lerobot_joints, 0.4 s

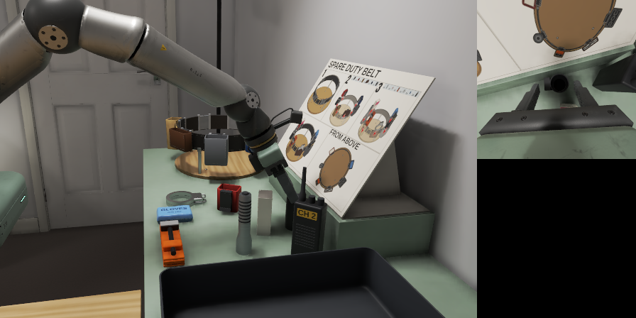R joints 33 52 40 80 -57 35 -141, 753 -115 90, 49 -9 -86, -18 -98 0, 67. Torso joints 521. Camera 448 -888 434, 22 92 -32, 97 -23 2
{"j1.pos": 33.0, "j2.pos": 51.8, "j3.pos": 40.0, "j4.pos": 80.5, "j5.pos": -56.6, "j6.pos": 34.5, "j7.pos": -141.3, "grip.pos": 61, "t1.pos": 520.7}

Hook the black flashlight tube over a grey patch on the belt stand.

{"j1.pos": 31.4, "j2.pos": 55.2, "j3.pos": 37.9, "j4.pos": 78.7, "j5.pos": -58.3, "j6.pos": 32.3, "j7.pos": -140.6, "grip.pos": 61, "t1.pos": 520.8}
